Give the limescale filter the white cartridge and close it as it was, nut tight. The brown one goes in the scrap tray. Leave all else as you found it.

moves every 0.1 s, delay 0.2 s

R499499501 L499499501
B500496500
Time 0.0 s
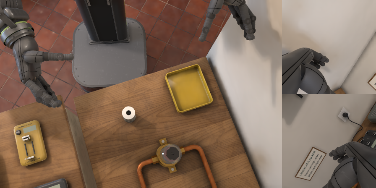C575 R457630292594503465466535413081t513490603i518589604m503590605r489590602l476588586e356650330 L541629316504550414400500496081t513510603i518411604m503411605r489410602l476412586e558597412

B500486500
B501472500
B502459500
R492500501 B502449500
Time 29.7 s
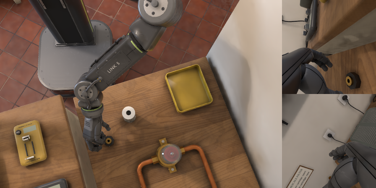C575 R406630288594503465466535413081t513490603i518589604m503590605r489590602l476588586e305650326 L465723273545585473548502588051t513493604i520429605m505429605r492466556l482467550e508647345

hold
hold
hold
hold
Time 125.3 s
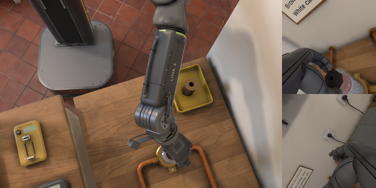C575 R406630288594503465466535413081t513490603i518589604m503590605r489590602l476588586e305649326 L519699259499600500427500568044t513489605i520433605m506432605r491467555l482467549e511637349

L499499501
hold
hold
L499500501t500495500i500505500m500505500
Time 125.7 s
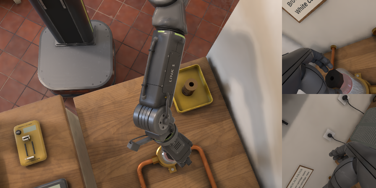C575 R406630288594503465466535413081t513490603i518589604m503590605r489590602l476588586e305649326 L519699259500600500425500566044t513489605i520433605m506432605r491467555l482467550e511637349

L499502501
Lt500495500i500505500m500505500
Lt500496500i500505500m500505500
Lt500501500i500505500m500505500
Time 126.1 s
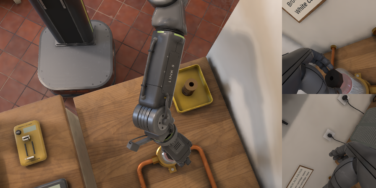C575 R406630288594503465466535413081t513490603i518589604m503590605r489590602l476588586e305649326 L519699259500600500425500566037t513486605i520437605m506436605r491466555l482468550e511637349

Lt500499500i500501500m500501500
Lt501485497i499507499m500506498r500500499l500499499
Lt503471491i498513496m499512495r500500497l501500498
L499499502500505500500t504463485i498518494m499517493l501500498
L499499502500514500500t503465486l501500498
L499498502500521500500t502468488m500517494r500500498l501500498
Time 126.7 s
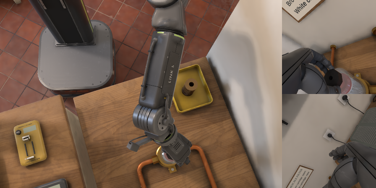C575 R406630288594503465466535413081t513490603i518589604m503590605r489590602l476588586e305649326 L519700259500600500425500566030t513483604i520440606m505440605r492466554l482467549e511637349

L500498502500526500500t501475492i498514496m500514495r500500498
L499499501500528500500t501472490i498516496m500515495r500500498l500500498
L499499501500528500500t502468488i498517495m500517494r500500498l500500498
L499499502500528500500t503465485i498519494m499519493r500500498
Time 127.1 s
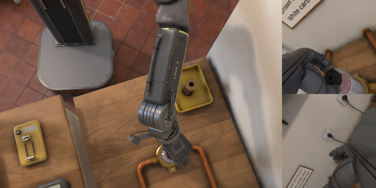C575 R406630288594503465466535413081t513490603i518589604m503590605r489590602l476588586e305649326 L519700259500600500439500579029t514482604i520441605m505440605r492467552l483467547e513638352

L499499501500528500500r500499498l500499498
L499499501499528501500t502468488i497517495m500517494r500499498
L499498501499528501500t502467487i497518494m501517493
L499498501499528500500t502465485m500518492r500499499l500499499e500506498
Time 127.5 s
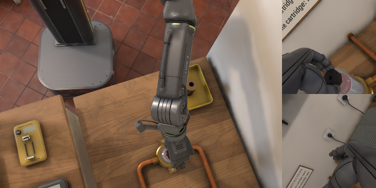C575 R406630288594503465466535413081t513490603i518589604m503590605r489590602l476588586e305649326 L519700259500600501467500595028t514481604i521441605m504440605r492467549l482467544e516640355

L499499501500529500500t501468487i498517494m499517493
L499498501500529500500t500475491i498513496m500513495
L499498501500529500500t500474492r500499499
L499498502499529500500t500472490i498514496m500513495l500499500
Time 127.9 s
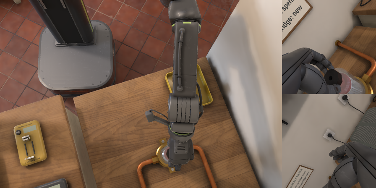C575 R407630288594503465466535413081t513490603i518589604m503590605r489590602l476588586e305650326 L519700259500600500499500600028t514482604i520441605m504441605r492465548l482466543e516642356

L499498502499529500500t499469488i498516495m500515494
L498499502499524500500t499465486i498518494m500516493r499499500
Lt498464485i498519494m500517493
hold
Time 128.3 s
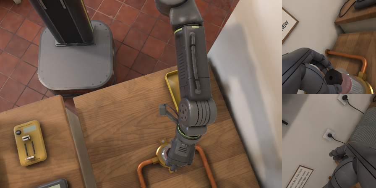C575 R407630288594503465466535413081t513490603i518589604m503590605r489590602l476588586e306650326 L519700259500600500531500595029t516482604i519441605m505441605r492465547l482465543e515646353

L497498502500503500500
hold
hold
Lt497465485
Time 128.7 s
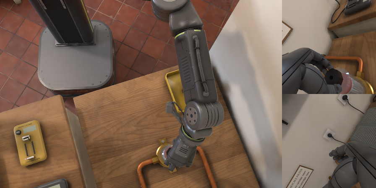C575 R407630288594503465466535413081t513490603i518589604m503590605r489590602l476588586e305650326 L519700259499600500542500591028t516482604i519440605m504441605r491464547l482464543e513648351

L498498502500500500500
hold
Lt496465485
hold
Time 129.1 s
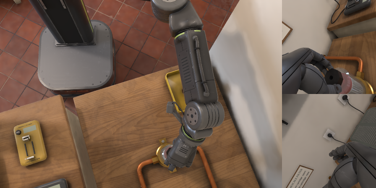C575 R407630288594503465466535413081t513490603i518589604m503590605r489590602l476588586e305650326 L519700259499600500542501591028t515482604i519440605m504441605r491464547l482464543e513648351

L498498502500500500500
hold
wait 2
Lt500467487i499519494
L498498502500499499500t498483496i500509498m501508498
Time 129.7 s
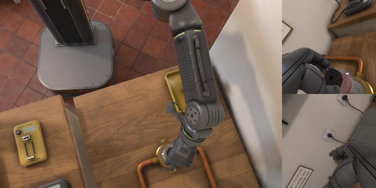C575 R407630288594503465466535413081t513490603i518589604m503590605r489590602l476588586e305650326 L519700259499600500542501591028t512481604i519440605m504441605r491464547l482464543e513648351

L497498502500497499500t500501500i499500500m500500501
Li499499500m500499500
Lt500501500i500498500m500498500
Lt500501500i500498500m500498499
L498497501i500498500
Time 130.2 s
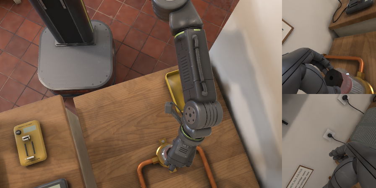C575 R407630288594503465466535413081t513490603i518589604m503590605r489590602l476588586e305650326 L519700259499600500539500592032t512484604i519439605m504440606r491464547l482464543e514648352

L498489502500499499500t501508500i500493500m500492500r500500501l500500501
L498480503500498500500t501512500i501488500m501485500r500502505l501502504
L497473507498492501500t501511500i501488500m501487500r500501503l500501503
L495470512496486503500i501494500m501494500r501502503l501502504
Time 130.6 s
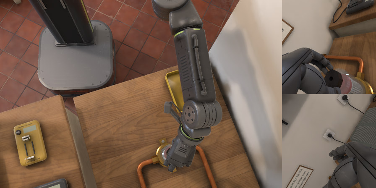C575 R406630288594503465466535413081t513490603i518589604m503590605r489590602l476588586e305650326 L519699259500600500539500592038t512486604i519435605m504436605r491464547l481464543e514647352

L493470516494480504500r501502503l500501503
L491471519494478505500
L490472521494477506500r500500502
L489473521494477506500r499499502l500500501
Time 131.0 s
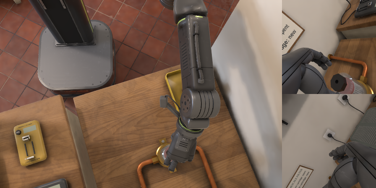C575 R406630288594503465466535413081t513490603i518589604m503590605r489590602l476588586e305650326 L518690262498600496526504596060t513497604i520425606m505424605r492467552l482467548e518643359

L489475522493477505500
L489476522493477505500
L489478522493477505500
L489479522494477506500
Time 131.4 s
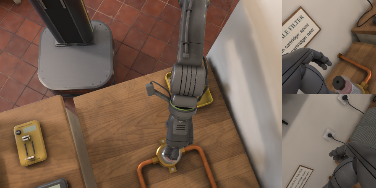C575 R406630288594503465466535413081t513490603i518589604m503590605r489590602l476588586e305650326 L515681268494599488500512599060t513498604i520425606m505424605r491466555l482467549e524641371

L489481521494477506500
L489483521494477506500
L490486520494477505500
L491490519494478505500
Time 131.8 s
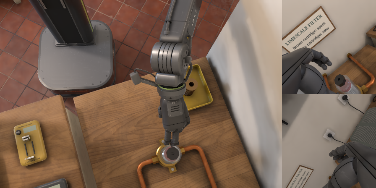C575 R406630288594503465466535413081t513490603i518589604m503590605r489590602l476588586e305650326 L512675275493597479473519595060t513498604i520425606m505424605r491466555l482467550e526642380

L492496515495481504500
L494502511496486503500
L496503506498491502500
L498502503499496501500
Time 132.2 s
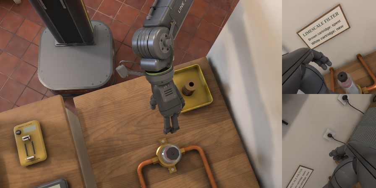C575 R406630288594503465466535413081t513490603i518589604m503590605r489590602l476588586e306650326 L509671281494595470449523583060t513498604i520425606m505424605r491466555l482467550e527644384

L498500502
hold
hold
hold
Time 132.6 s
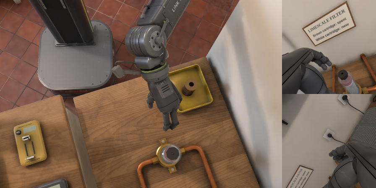C575 R406630288594503465466535413081t513490603i518589604m503590605r489590602l476588586e306650326 L508672282495595468443524579060t513498604i520425606m505424605r491466555l482467550e527644384

hold
hold
hold
hold
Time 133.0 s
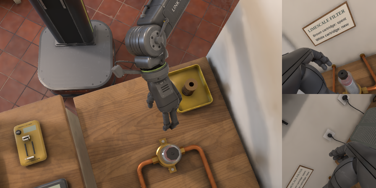C575 R406630288594503465466535413081t513490603i518589604m503590605r489590602l476588586e306650326 L508672282495595468443523579060t513498604i520425606m505424605r491466555l482467550e527644384

hold
hold
hold
hold
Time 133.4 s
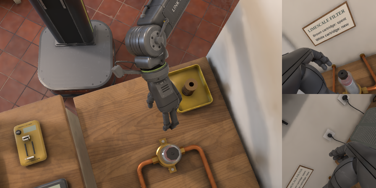C575 R406630288594503465466535413081t513490603i518589604m503590605r489590602l476588586e306650326 L508672282495595468443523579060t513498604i520425606m505424605r491466555l482467550e527644384

done
